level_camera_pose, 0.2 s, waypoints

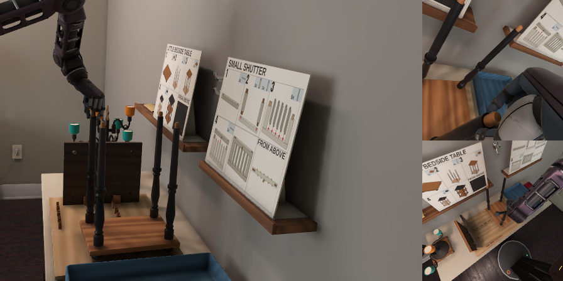R -343 291 1438, 0 100 1, 94 0 -35, 10, tips 11 23 104, 13 55 105, 5 37 55, -8 34 50, -18 33 45. Base. Camera 707, 2 23 97, 100 -9 0
R414573609500600501594500465010t500500500i500500500m500500500r500500500l500500500 B500500500

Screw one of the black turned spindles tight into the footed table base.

R414573609500600500593500536014t501497500i500502500m500500503r500500503l500500502
